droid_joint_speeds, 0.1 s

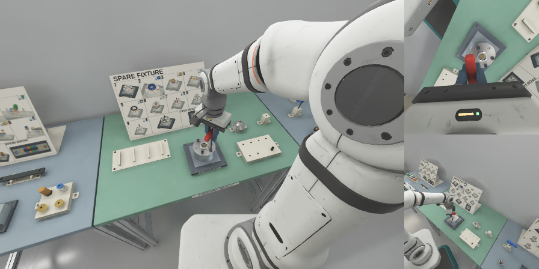R joints -19 0 127 0 54 -128, 395 114 1019, -1 0 -100, 55 84 0, 17. Torso joints 462. Camera 1 150 1489, 65 0 -76, 0 -100 0

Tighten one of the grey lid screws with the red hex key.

[0.00, 0.00, 0.00, 0.02, -0.01, 2.26, 1.00, 0.000]
